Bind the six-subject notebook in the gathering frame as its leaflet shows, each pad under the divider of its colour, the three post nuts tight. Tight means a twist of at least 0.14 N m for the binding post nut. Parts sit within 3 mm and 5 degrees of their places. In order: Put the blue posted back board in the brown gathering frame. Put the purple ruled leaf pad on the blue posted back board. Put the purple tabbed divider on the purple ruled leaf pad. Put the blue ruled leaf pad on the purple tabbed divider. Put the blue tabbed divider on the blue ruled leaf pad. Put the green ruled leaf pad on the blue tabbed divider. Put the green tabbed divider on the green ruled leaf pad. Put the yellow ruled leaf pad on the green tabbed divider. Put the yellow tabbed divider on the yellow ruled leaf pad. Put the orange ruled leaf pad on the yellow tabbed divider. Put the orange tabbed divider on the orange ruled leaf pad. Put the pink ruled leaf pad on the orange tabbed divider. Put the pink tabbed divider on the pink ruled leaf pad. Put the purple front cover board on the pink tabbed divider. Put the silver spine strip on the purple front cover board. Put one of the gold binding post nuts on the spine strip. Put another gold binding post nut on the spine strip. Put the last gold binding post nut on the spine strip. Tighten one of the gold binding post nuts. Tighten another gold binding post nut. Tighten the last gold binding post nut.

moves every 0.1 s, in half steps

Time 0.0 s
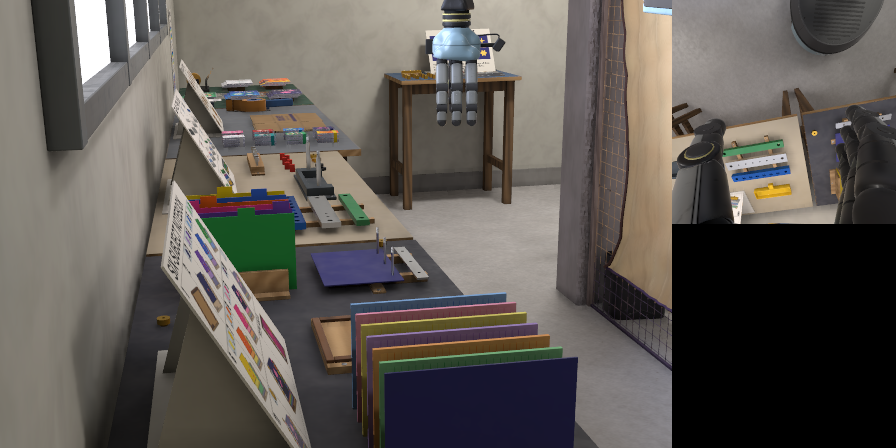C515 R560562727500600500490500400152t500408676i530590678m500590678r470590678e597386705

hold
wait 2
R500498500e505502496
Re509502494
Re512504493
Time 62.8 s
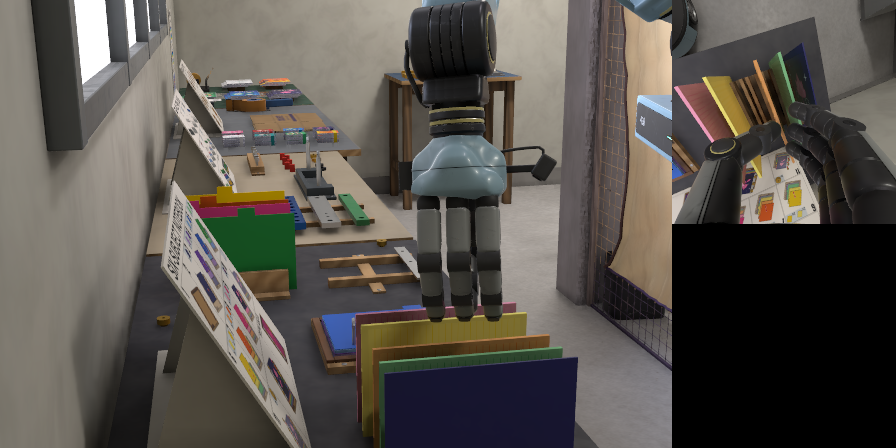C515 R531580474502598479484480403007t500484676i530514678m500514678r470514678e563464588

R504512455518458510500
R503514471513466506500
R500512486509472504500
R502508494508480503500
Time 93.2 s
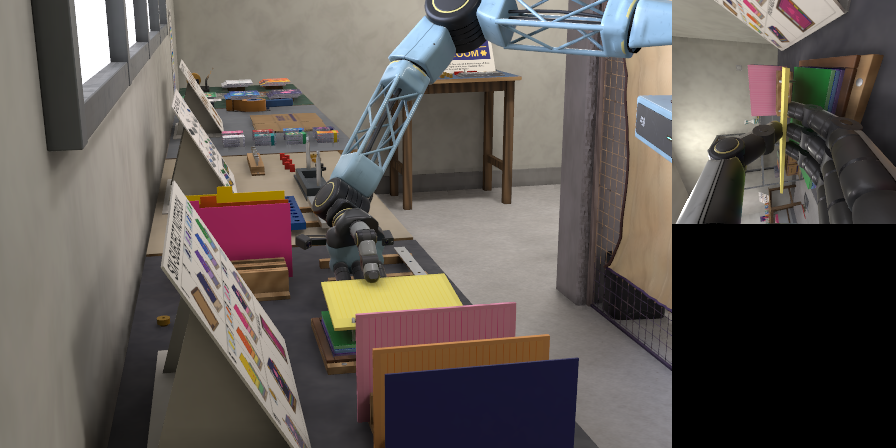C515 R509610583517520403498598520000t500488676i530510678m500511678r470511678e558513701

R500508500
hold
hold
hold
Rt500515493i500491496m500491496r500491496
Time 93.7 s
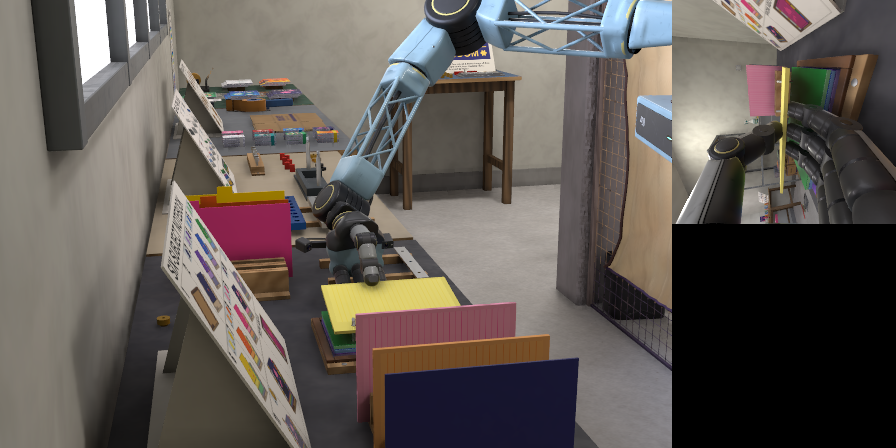C515 R508611583517520403498598520000t500488676i530510678m500511678r470511678e557513701

R500500500t500505498i500497499m500497499r500497499
R500502500t500499500i500501500m500501500r500501500
hold
Ri500501500m500501500r500501500
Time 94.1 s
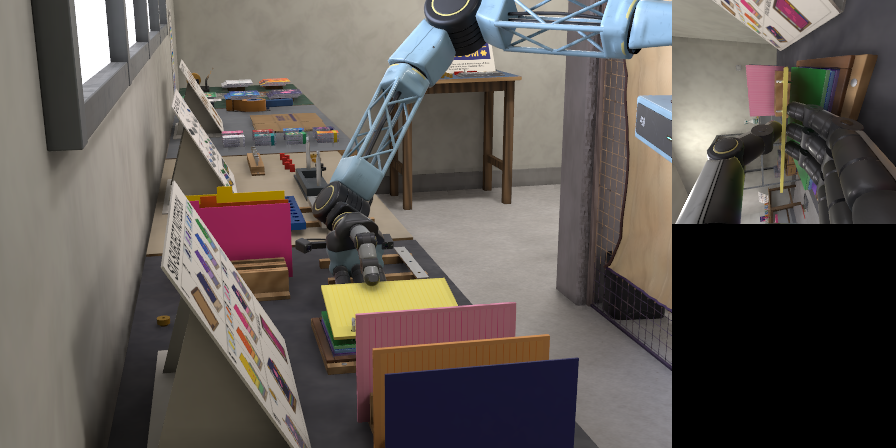C515 R508612582517520403498598520003t500486676i530512678m500512678r470512678e557514701

Rt500500499i500501500m500501500r500501500
Rt500499499i500502500m500502500r500502500
Rr500503500
hold
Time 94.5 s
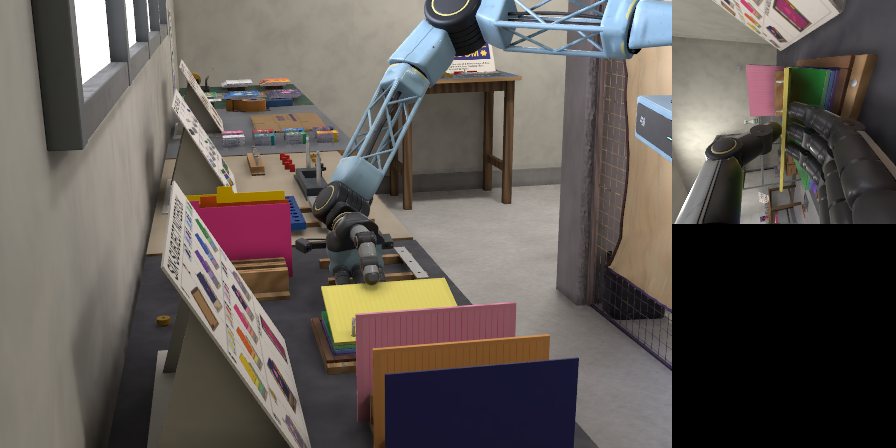C515 R508612582517520403498598520005t500485676i530513678m500514678r470513678e557514701

R500502500m500500499r500503500
R501504498m500499500r500503500
R500506500r500504500
R501506503r500505501
R500508507
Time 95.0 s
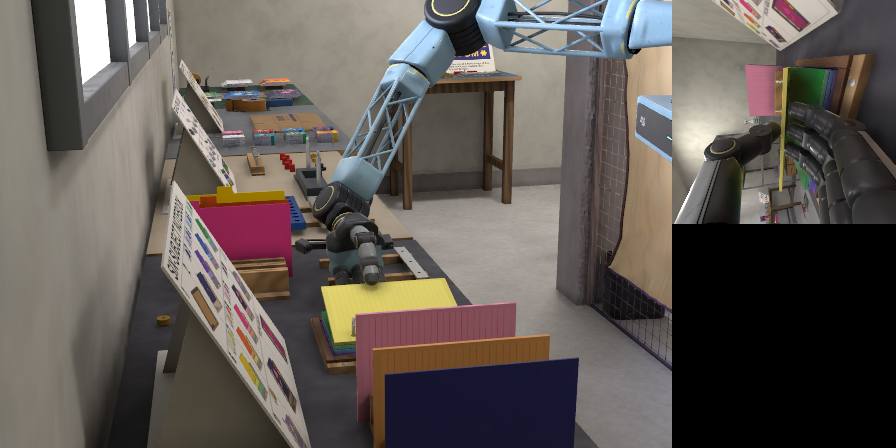C515 R508612583517520404498598520006t500484675i530514678m500513678r470511676e557514701

R498508513r500507502
R501510520r500508503
R504510527t500501500r500509503
R505504535r500509503
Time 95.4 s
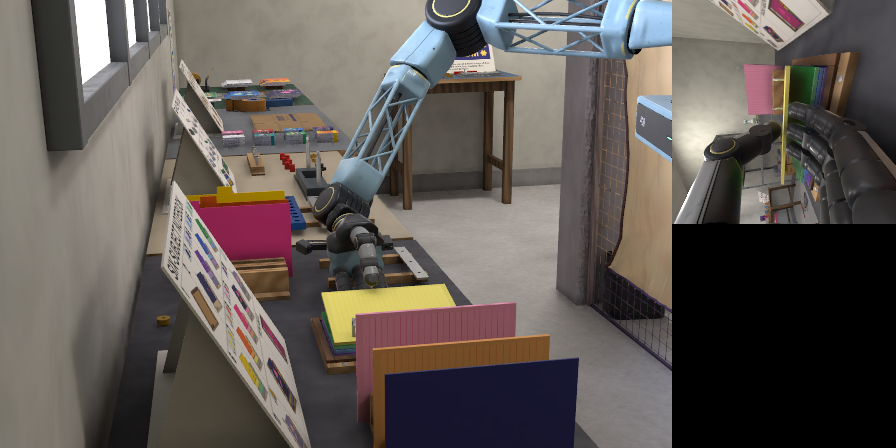C515 R509613586517520404498598520006t500484675i530514678m500513678r470516678e558514702

R504490541502500501500r500504501
R496464541512500503500t500499500r500497499
R483440539524500504500m500501500r500495499e516396498
R468428544539498507500e521370490
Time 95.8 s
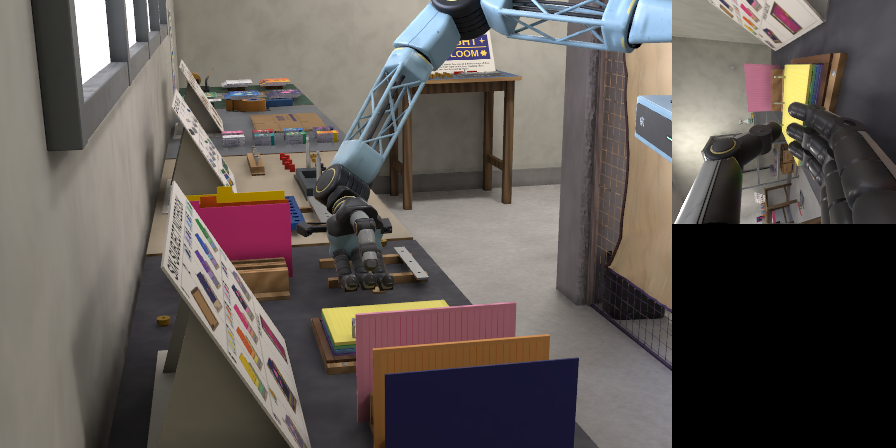C515 R508609594516526405497597525005t500485675i530514678m500514678r470518679e561503705

R456430550549498509500e527364482
R446434558558500510500e527366470
R437434564564500509500e524370454
R430438568568500510500e518380437
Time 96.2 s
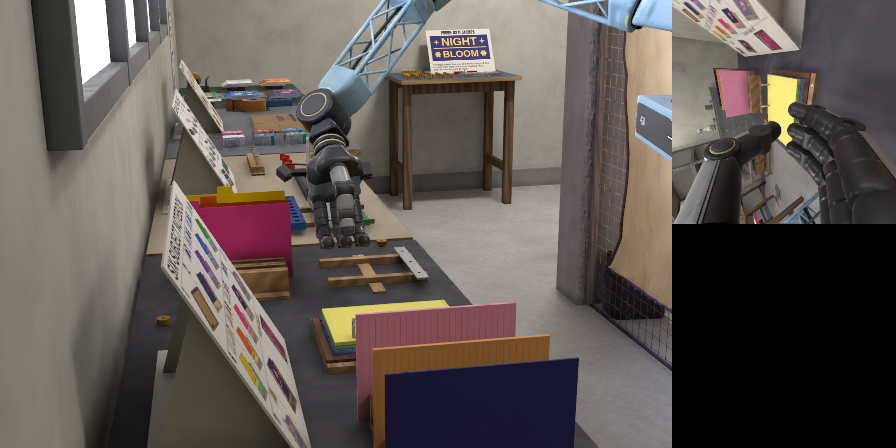C515 R497595607513562423491578562007t500484675i530514678m500515678r470515678e567476700

R425446572567500512500e507388411
R425454572565500510500e499396384
R422458575565500510500e492410369
R420462579567498512500e486432367
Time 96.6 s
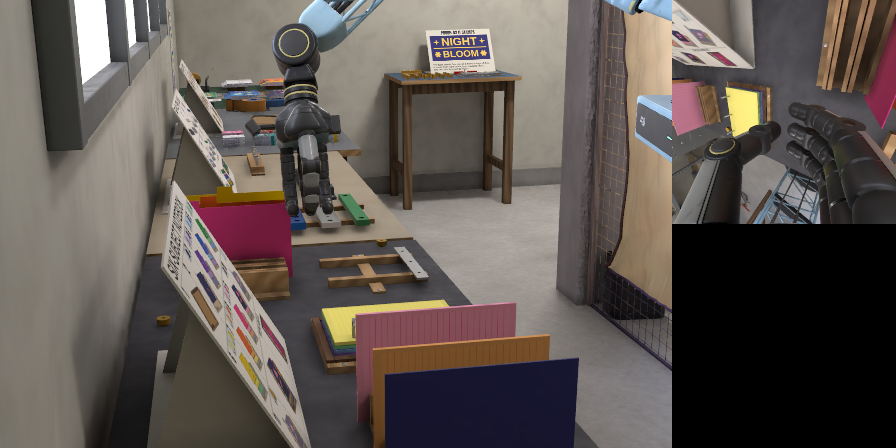C515 R482585623507590458487543589007t500484675i530514678m500515678r470515678e568456680

R417466586565498510500
R414472591561500510500
R414480594550500508500
R415486597539500507500
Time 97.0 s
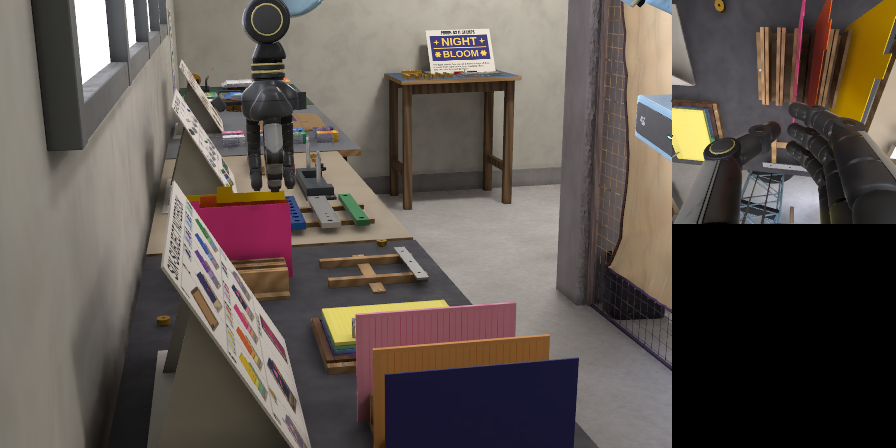C515 R465579642501600496485504599007t500484675i530514678m500515678r470514678e563452660

R421496596524500504500
R428504589
R440514578e470562526
R452518564e475558526
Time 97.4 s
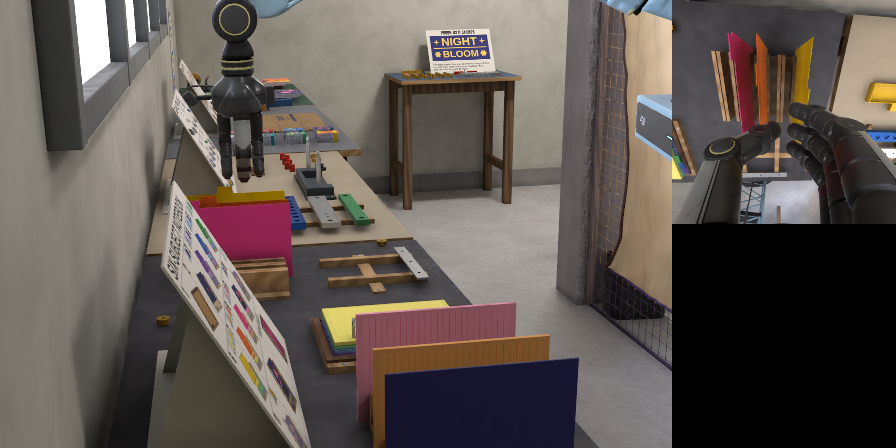C515 R450579660500600506485494599007t500484675i530514678m500515678r470514678e556463660

R468524544
R481526528
R491520513
hold
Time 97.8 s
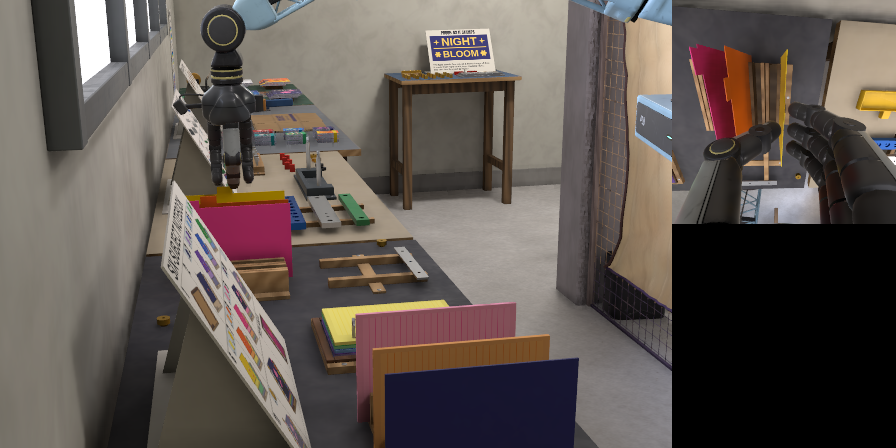C515 R445583667500600506485494599007t500484675i530514678m500515678r470514678e553471663

hold
R500498500
hold
R502510501
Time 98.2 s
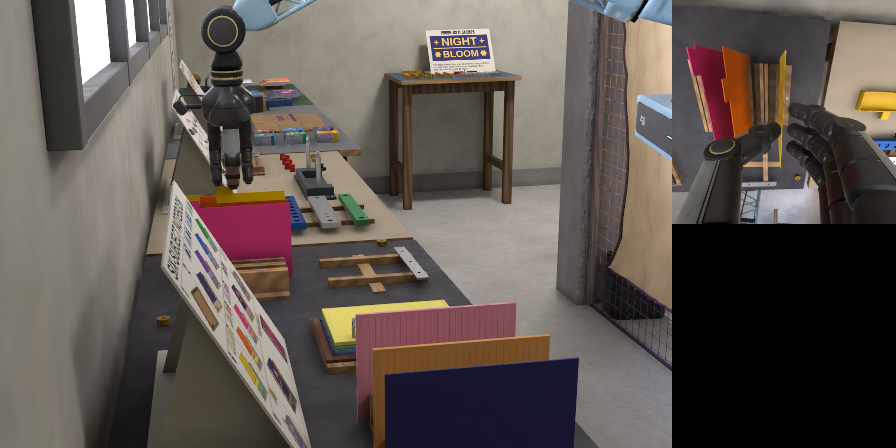C515 R445583667499600506485494599007t500484675i530514678m500515678r470514678e553471663

R503522499499500502500
R503530499497500501500
R500528500497500501500
R500524500
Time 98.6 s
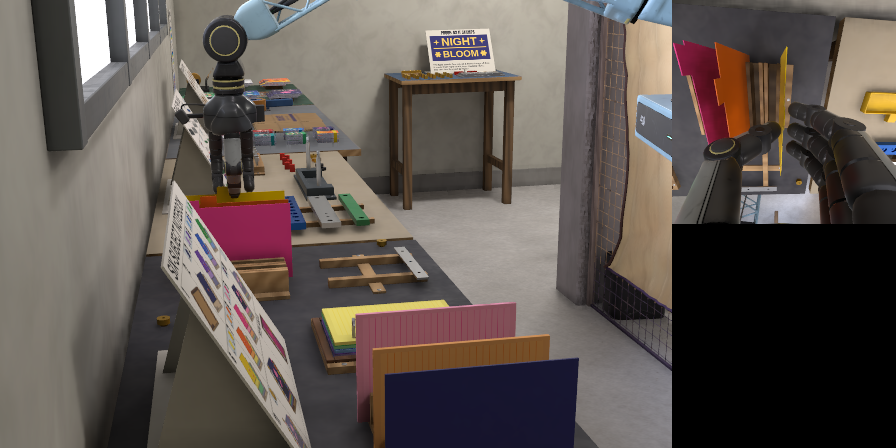C515 R445588667499600505485495599007t500484675i530514678m500515678r470514678e552473664

R501520498
R501514498
R500508500
R500504500
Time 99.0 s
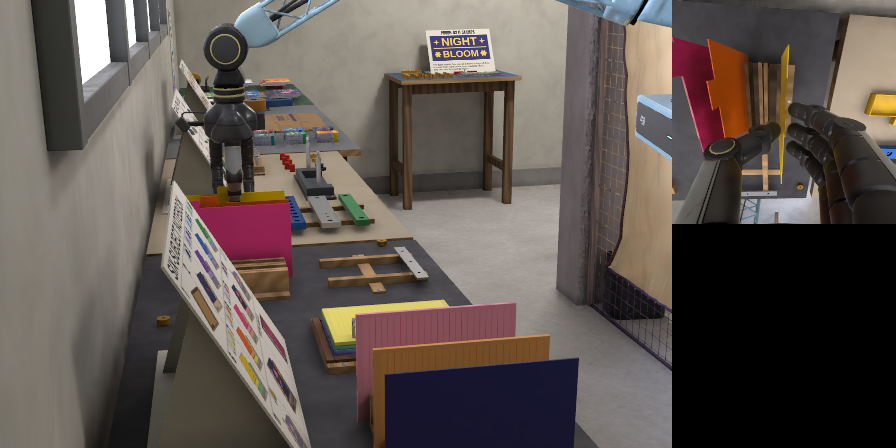C515 R445592667499600505485495599007t500484675i530514678m500515678r470514678e551475664

hold
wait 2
Rt500502500i500497500m500497500r500497500
Rt500504500i500495500m500494500r500495500
Ri500495500r500495500
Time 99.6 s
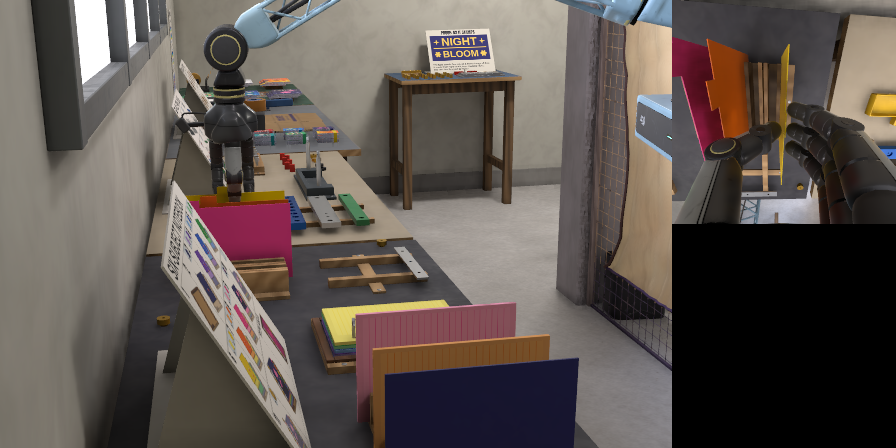C515 R445592667499600505485495599004t500485675i530512678m500512678r470512678e551475664

Rt500504501i500495500m500494500r500495500
R500490500t500504501r500496500
R500470500t500505497i500497498m500497498r500497498
R499442502t500513493i500493496m500493496r500494496
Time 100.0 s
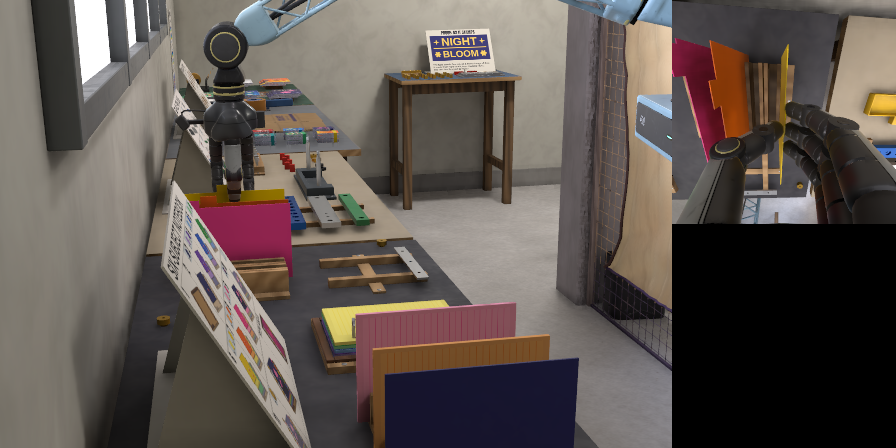C515 R445589667499600505485495599000t500488677i530509679m500509679r470509679e552474663

R502412501t500520488i500489494m500489494r500490494
R506388499e528448502
R511376491t500519490m500489495r500490496
R522376481
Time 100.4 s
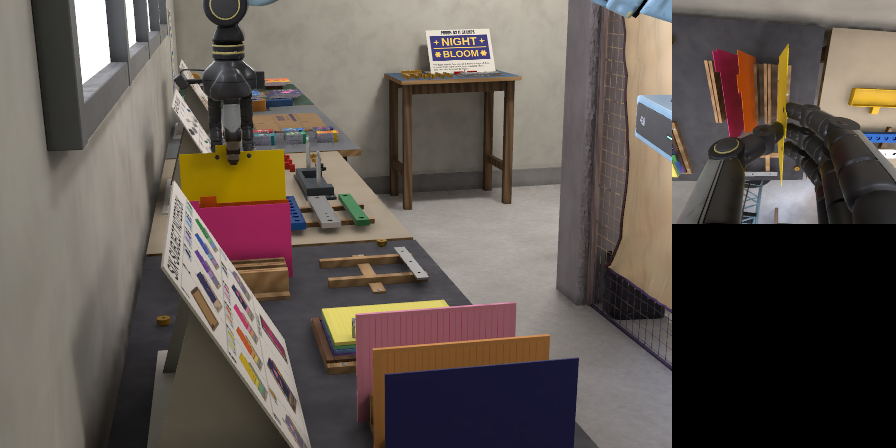C515 R446569667498600505485495599000t500489675i530508677m500508678r470508677e557463663

R539384461498500499500
R556406442489500498500
R573440424473500494500
R582476415460500492500e552454548
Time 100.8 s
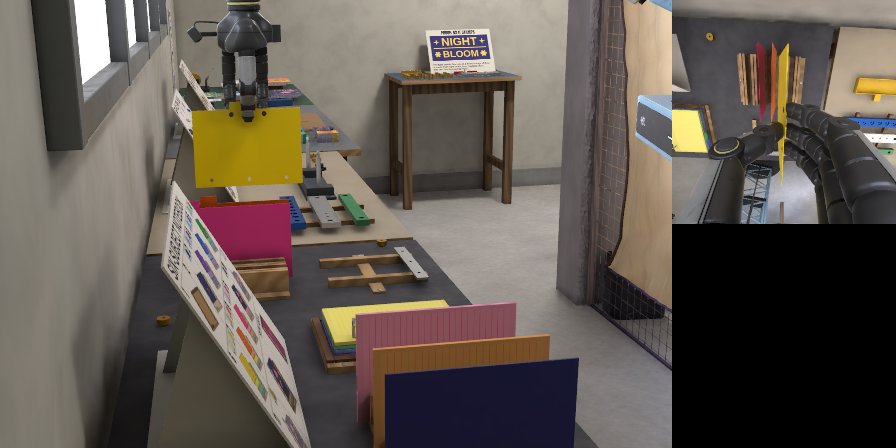C515 R457549655499600497485503599000t500489675i530508677m500508678r470508677e568447662

R585506410451498491500
R583528409446498490500
R581544410446500490500
R577556412446500490500
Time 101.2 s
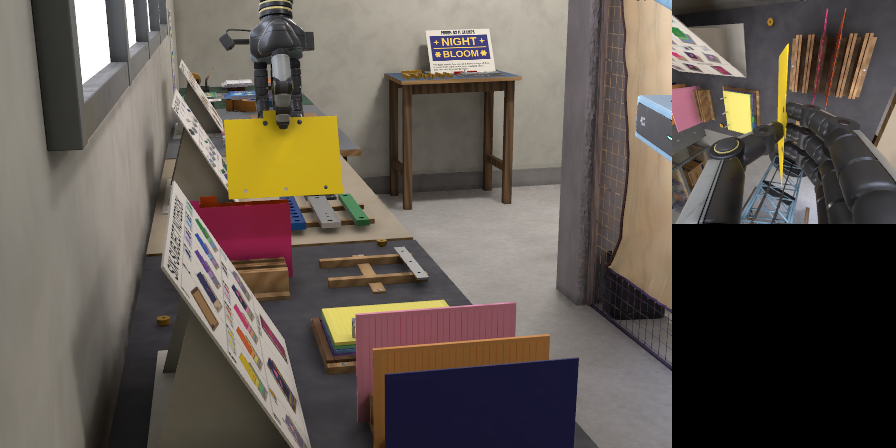C515 R472552638504595468485532594000t500489675i530508677m500508678r470508677e576443674

R576564413446500490500
R574570415446500490500
R571574417448500491500e492582598
R568578418450500492500
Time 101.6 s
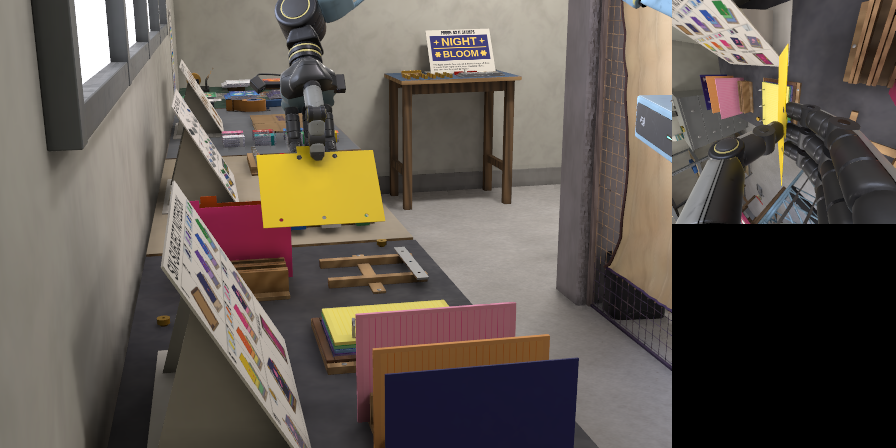C515 R489567617510575435488566574000t500489675i530508677m500508678r470508677e576453690

R565580421450500492500e478606579
R563584422452500492500e467598545
R561588421452502492500e456594516
R558590421454502493500e448596499
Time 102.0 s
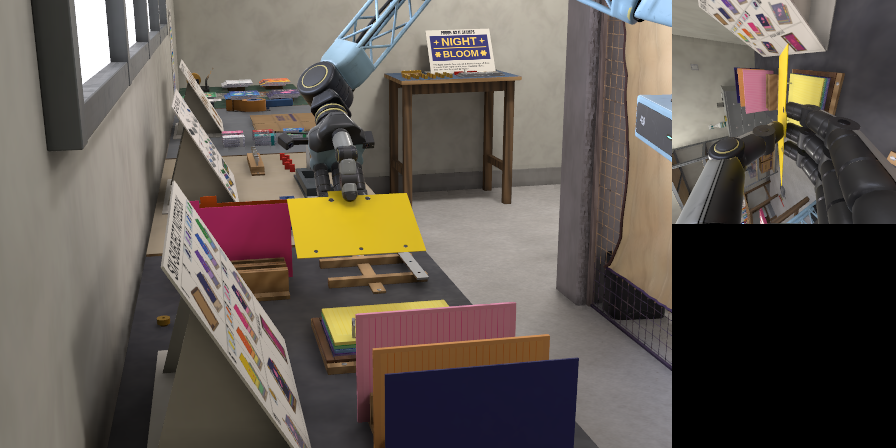C515 R502583601514549414492587549000t500489675i530508677m500508678r470508677e569472700

R553590429458502494500e446600487
R544582438465500495500e449596482
R536572450475500495500e462588489
R526558462485500497500
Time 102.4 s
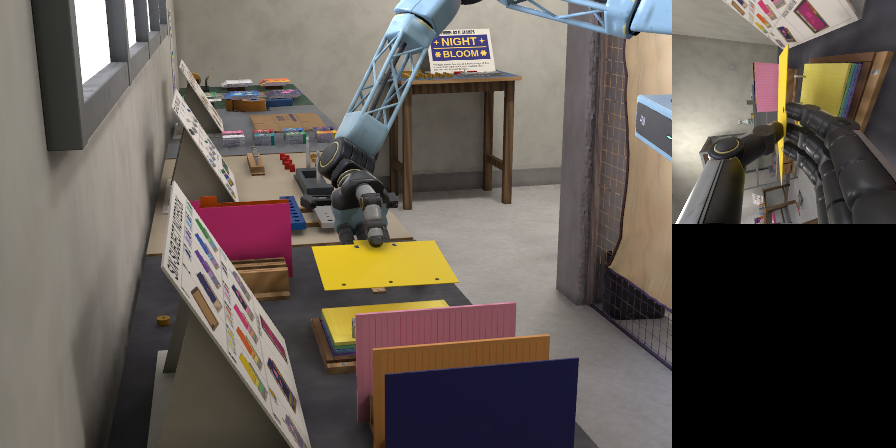C515 R511599587515526405496596526000t500489675i530508677m500508678r470508677e559491697

R518546474
R510532482
R504518491
hold
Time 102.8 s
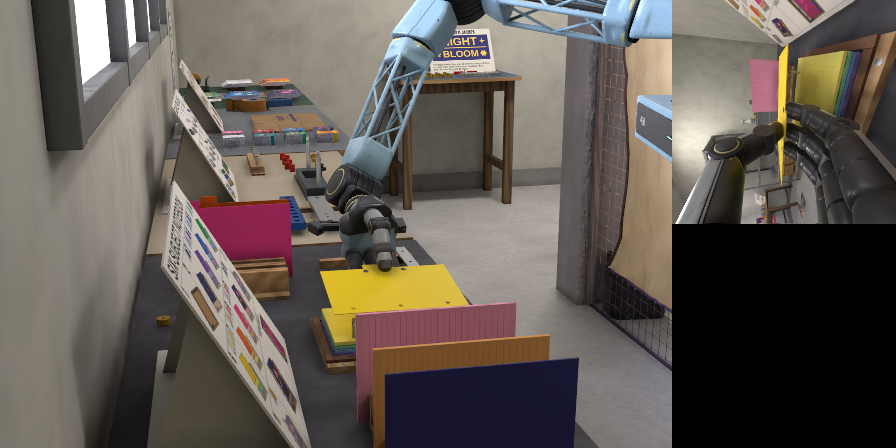C515 R514606583515524404496597523000t500489675i530508677m500508678r470508677e557499696

hold
R501506503503502499500
R499514504504502498500
R501516503504502498500
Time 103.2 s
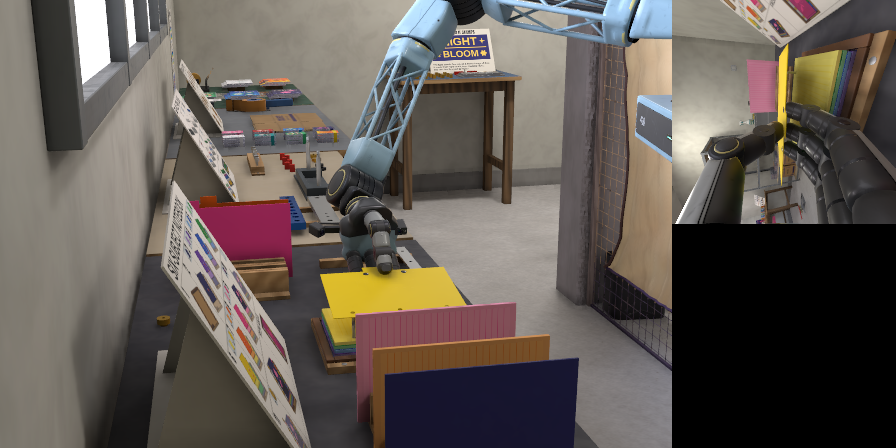C515 R514607584515525404497597525000t500489675i530508677m500508678r470508677e557499696

R500514500
R501510498
R501508498
R501508498
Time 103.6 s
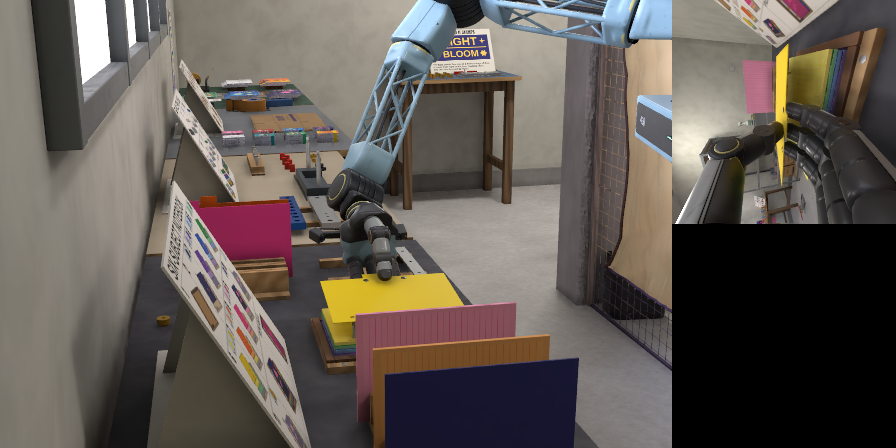C515 R514610584514526404497597526000t500489675i530508677m500508678r470508677e556500696

R503508499
R501508498
R500508500
R500506500
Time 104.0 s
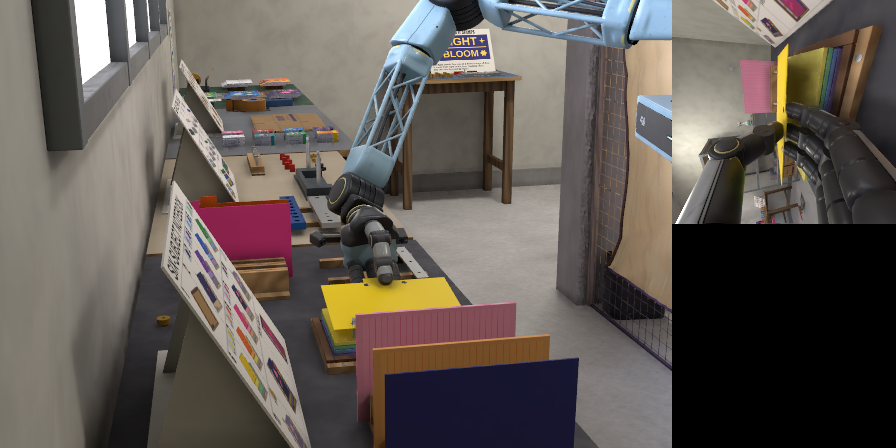C515 R514611583514526404497597526000t500489675i530508677m500508678r470508677e556502696

R500502500
hold
hold
Rt500510495i500495498m500494497r500495498
Rt500499500i500499500m500499500r500499500
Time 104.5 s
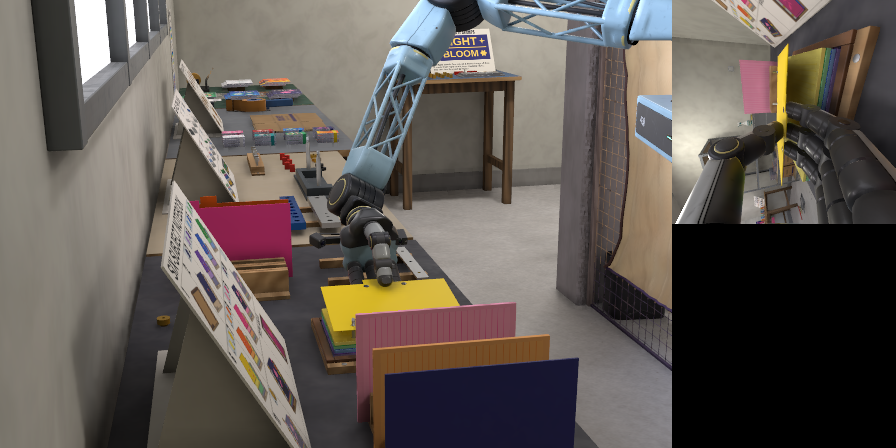C515 R514612583514526404497597526000t500489675i530508677m500508678r470508677e556502696

Ri500501500m500501500r500501500
R500502500
Rt500500499i500501500m500501500r500501500
Ri500501500m500501500r500501500
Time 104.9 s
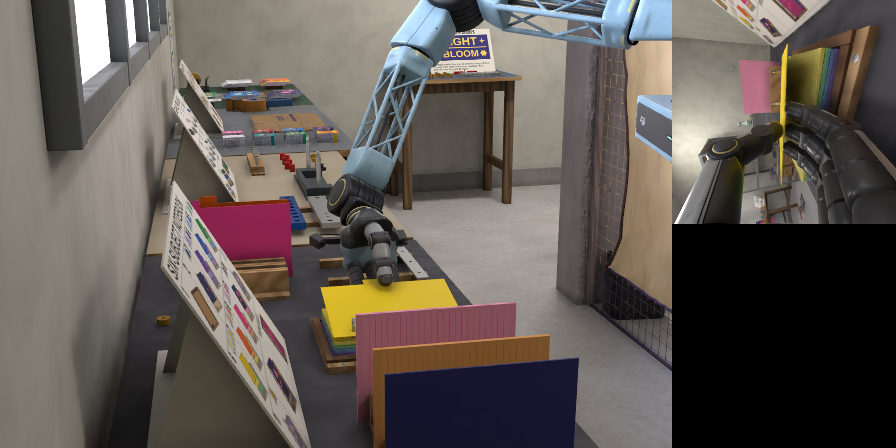C515 R514612583514526404497597526000t500487675i530509678m500509678r470510678e556502696

Rt500498500i500503500m500502500r500503500
Rt500498500
Ri500501500r500501500
Rt500501500
Rt500501500
hold
R500502500r500501500
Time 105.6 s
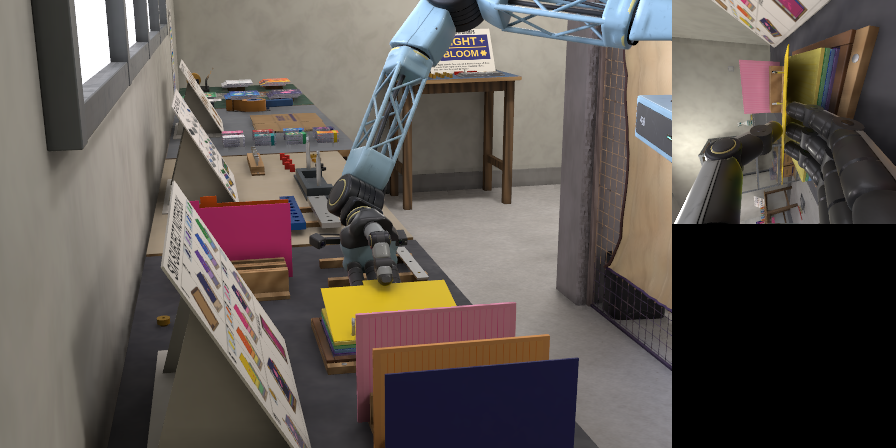C515 R514612583514526404497597526002t500486675i530511678m500511678r470512678e556502696

R502502501
R499504504
R498506511
R498506518m500501500r500502500
R497508522m500502500
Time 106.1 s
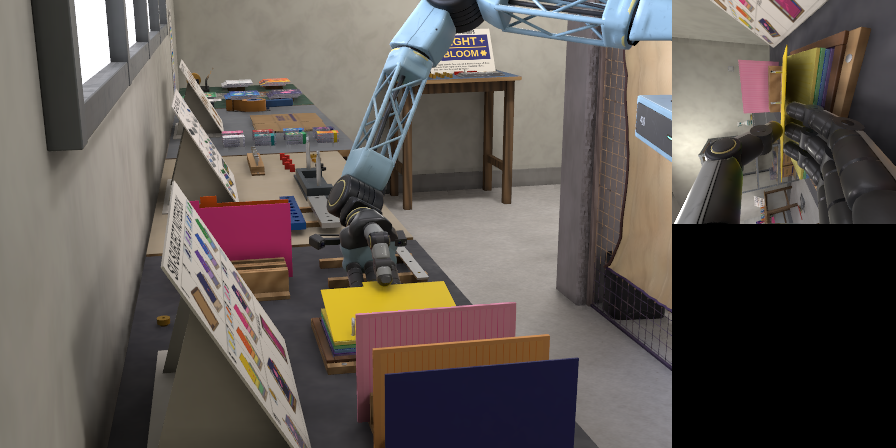C515 R514613585514526405497597526001t500486675i530511678m500510678r470511677e556502696

R494504534
R491496552
R491480552502496508500r500499500
R497462529508492524500r500499500
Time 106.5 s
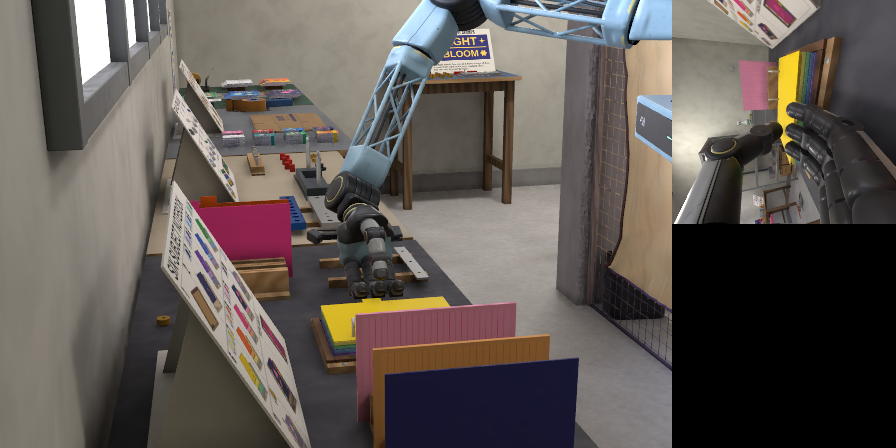C515 R512612594514526405495596526003t500486675i530511678m500512678r470513677e558501700

R501446496512488542500t500499500i500502500m500502500r500500501
R505436472516484554500t500498501r500501501
R508436452518478563500i500502500
R510440435519474564500t500498501r500501500
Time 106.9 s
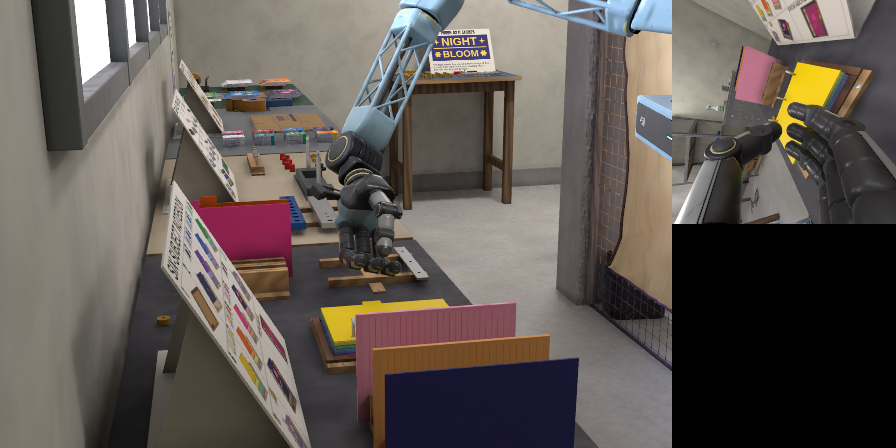C515 R512602592513539409465588532005t500485675i530513678m500514678r470513678e563484698

R512448421519470564500i500501500
R513452412521468562500
R516456405519466561500
R516460397520464560500
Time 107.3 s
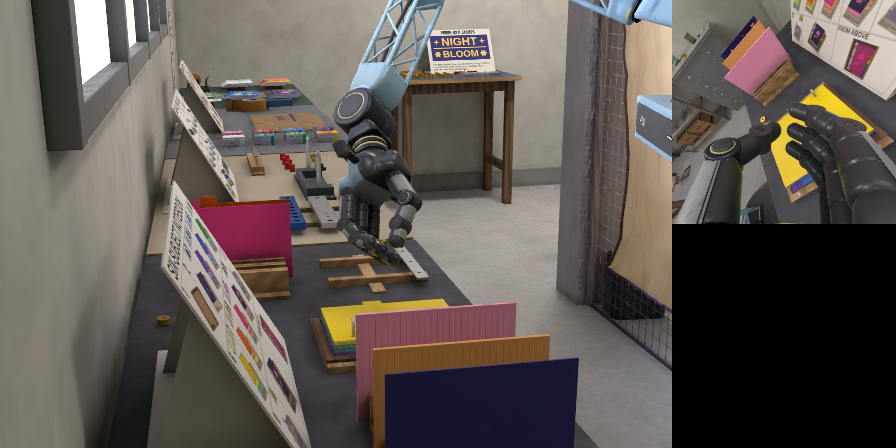C515 R515591573509558419420553529007t500484676i530514678m500514678r470514678e564468688

R516466395521460558500
R516468390521458555500
R517472389520456552500
R519474390521456551500e499446384
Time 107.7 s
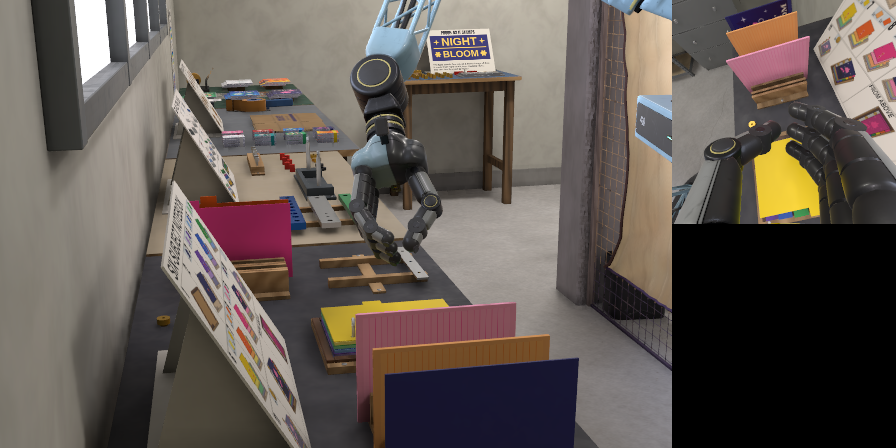C515 R518586554506570429402518510007t500484676i530514678m500514678r470514678e563455667

R517476389521452548500e501456385
R517478386522450546500e503466381
R518482384521448543500e505472375
R519484383522446542500e505482378
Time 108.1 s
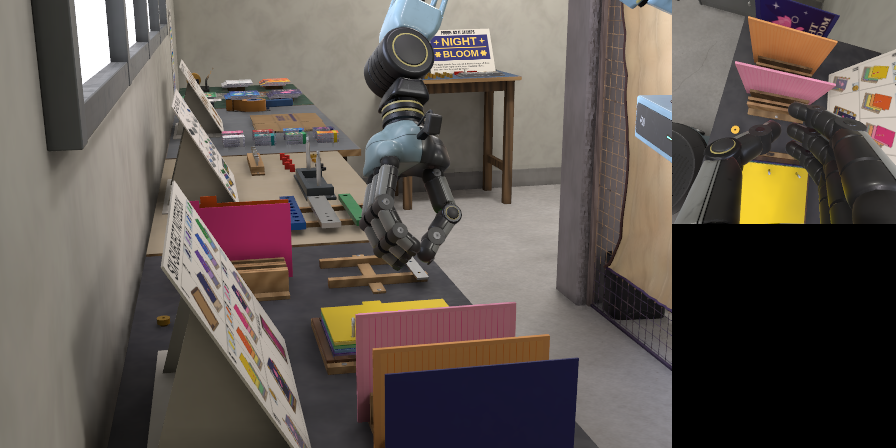C515 R522581528503583444406483470007t500484676i530514678m500514678r470514678e563448643

R516486388523444537500e505490378
R517490393524444533500e508496377
R516492395523444530500e511502380
R517496396523442530500
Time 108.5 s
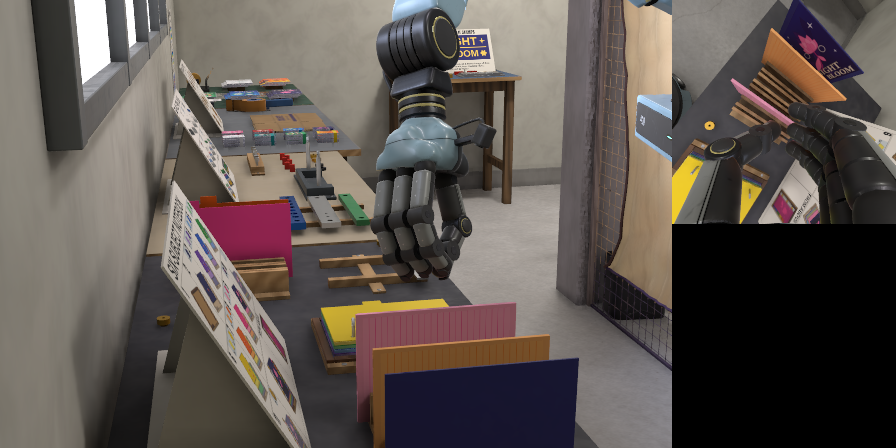C515 R525579506502591459432471433007t500484676i530514678m500514678r470514678e564448619

R516500397523438527500
R516502402525436524500
R513506410525438520500
R512510426523442516500
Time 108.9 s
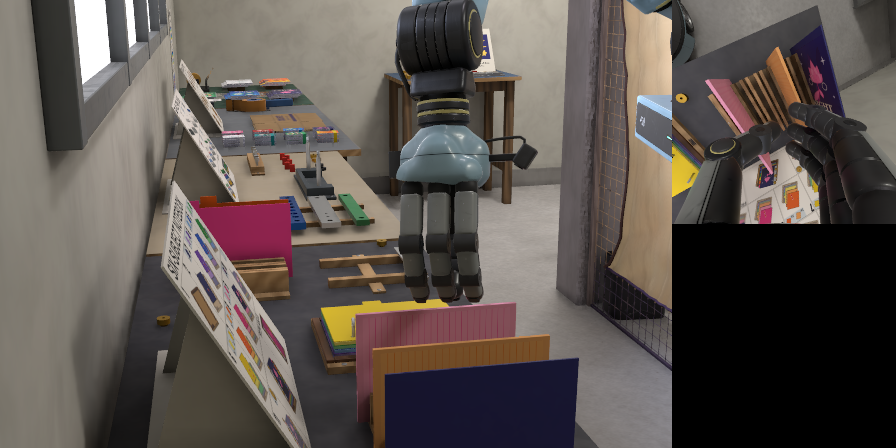C515 R528579488501596473468475409007t500484676i530514678m500514678r470514678e565455596

R510514442521448512500
R505514460516458508500
R504512473513466506500
R502512487509474504500
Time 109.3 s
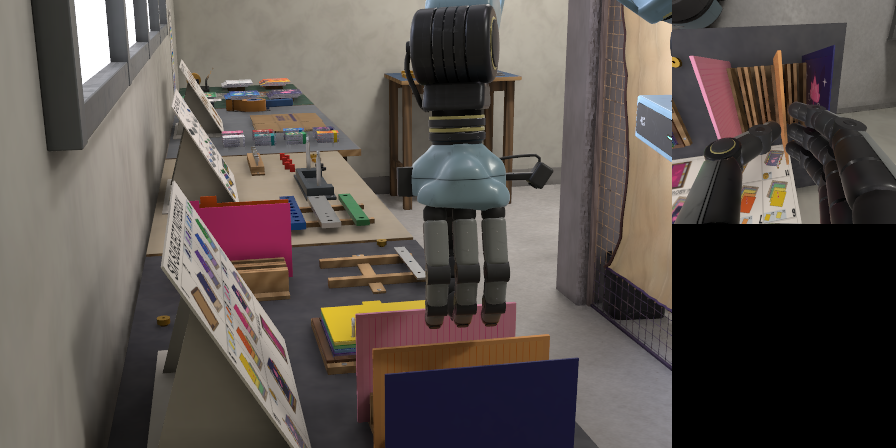C515 R530582477501599487503487401007t500484676i530514678m500514678r470514678e565465583

R502510494508480503500
R501506498
hold
hold
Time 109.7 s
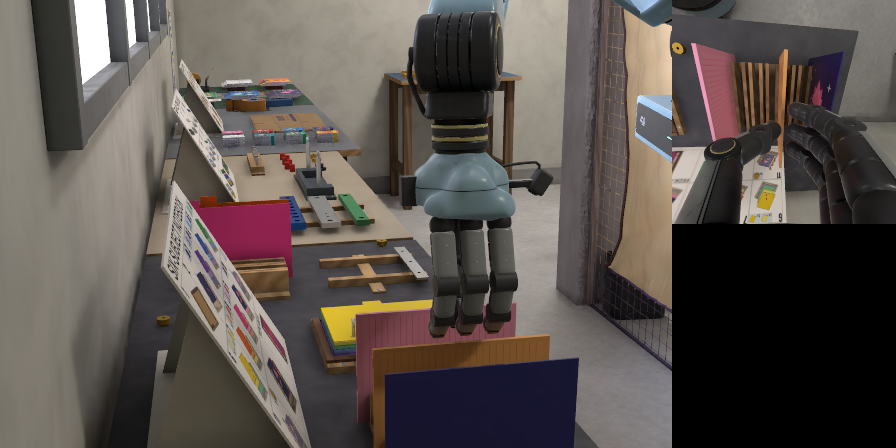C515 R530584476501600492515492401007t500484676i530514678m500514678r470514678e565467581

hold
R500512500
R500524500503500499500
R502530501e492522490
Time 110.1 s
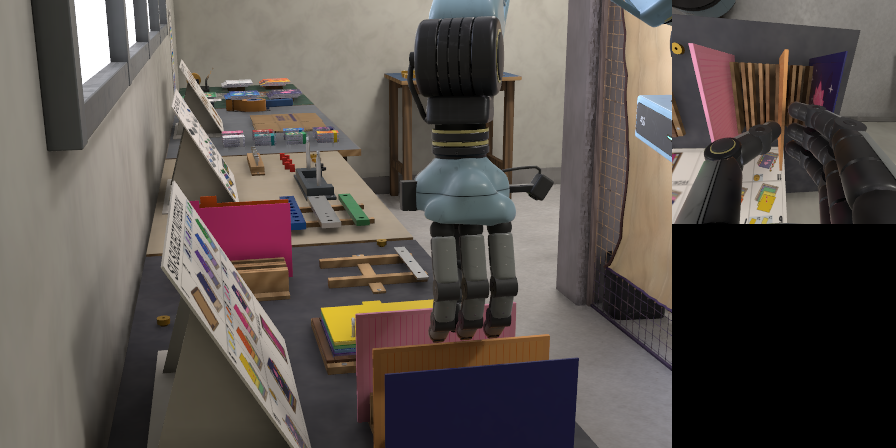C515 R530586476501600492515492401007t500484676i530514678m500514678r470514678e565468580

R500528500503500499500e494520491
R499524502502500501500e494516494
R500518500
R502514501
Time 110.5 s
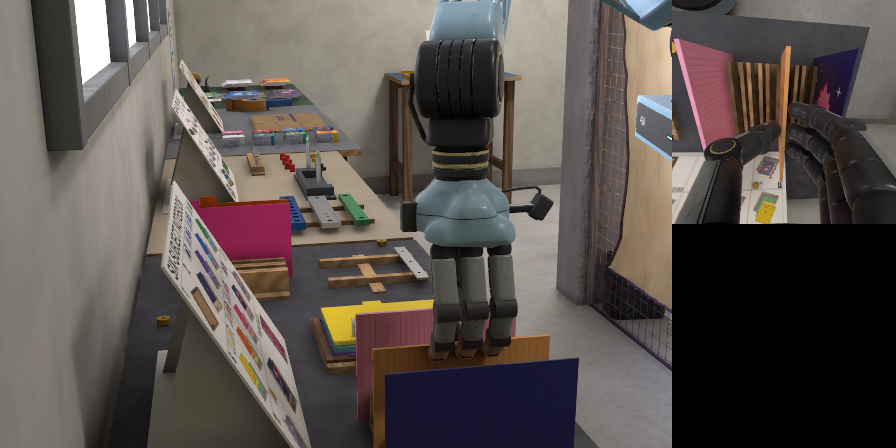C515 R530591476501600494515494401007t500484676i530514678m500514678r470514678e564472578

R501508503
hold
R500500500
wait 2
Rt500502500i500499500m500499500r500498500
Rt500505500i500496500m500496500r500495500
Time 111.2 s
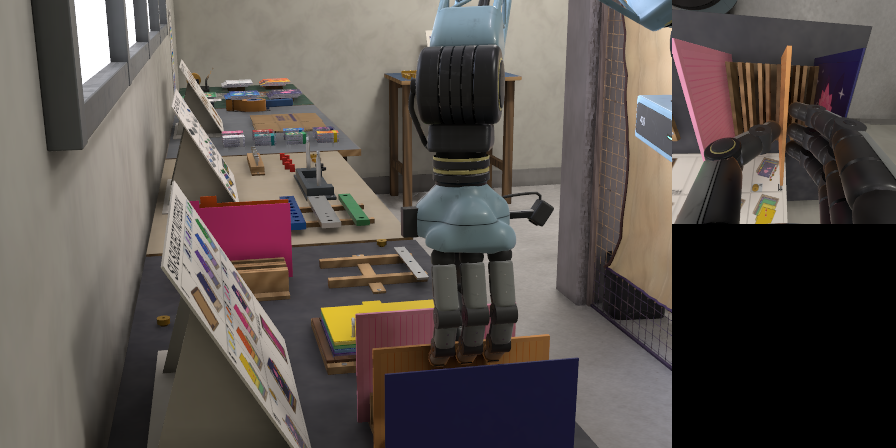C515 R530592476500600494515494401007t500484676i530514678m500514678r470514678e564472578

hold
Rt500502500i500495500m500496500r500498500
Ri500499500m500501500
Rt500509496i500496498m500497498r500495498
Rt500517492i500493497m500493497r500491496
Rt500522488i500490495m500489495r500488494
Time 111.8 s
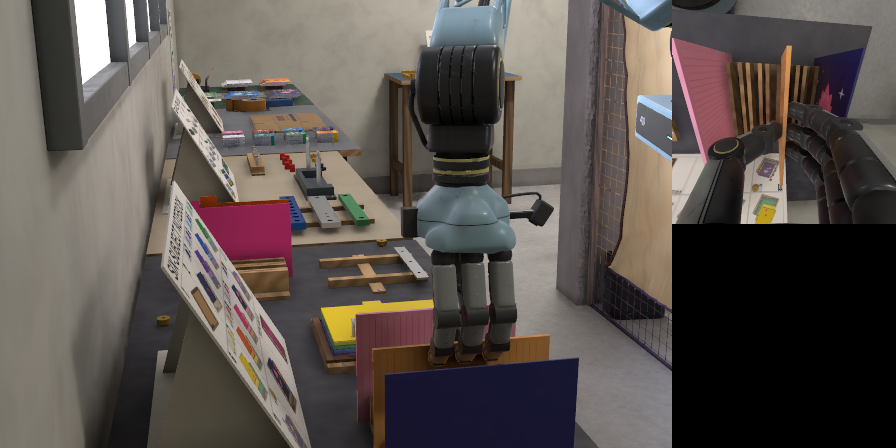C515 R530592476501600494515494401001t500487676i530511678m500511677r470511678e563472578

R500496500t500521489i500490495r500488495
R500476500i500489495
R500450500t500520490m500490496
R501418503497506501500
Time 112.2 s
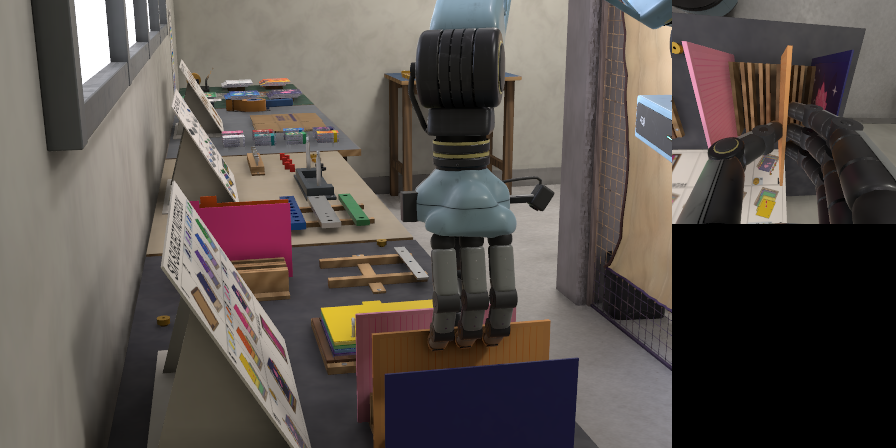C515 R530586476500600494515494401000t500488675i530511677m500511677r470511678e564470579

R501394506494514498500
R499378516489530495500
R497374529483544493500e521416572
R491386552478558490500
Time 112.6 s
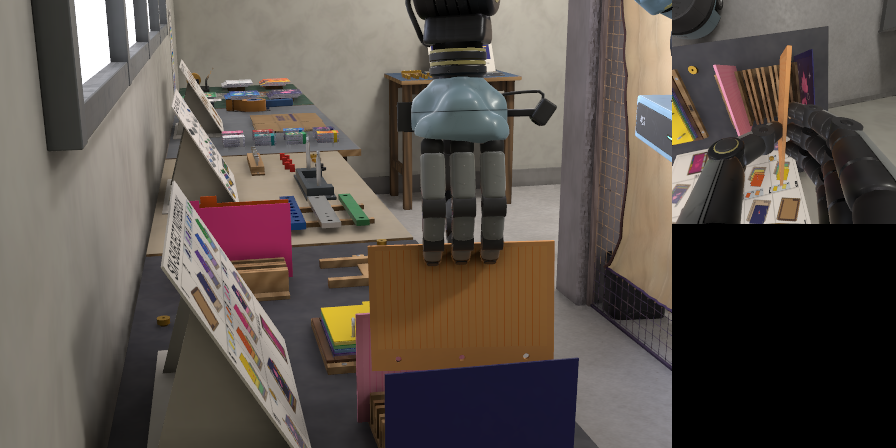C515 R530565478500599486496486401000t500488675i530510677m500511677r470511678e569455589

R488404571474566485500
R485430586473568479500
R483450593474568475500
R483472597476566472500
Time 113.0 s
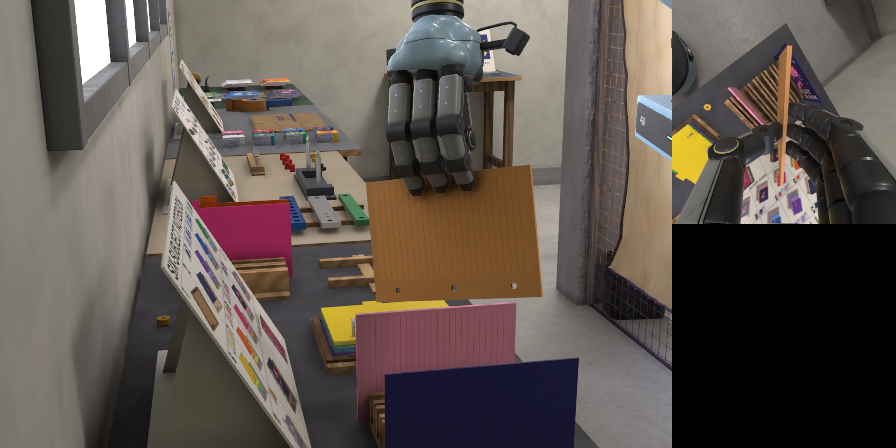C515 R527548496501594465444472422000t500488675i530510677m500511677r470511678e574438611

R483486600477564470500
R484502605476562467500e524466593
R482510609474562463500e527468581
R483522611475560459500e519480576
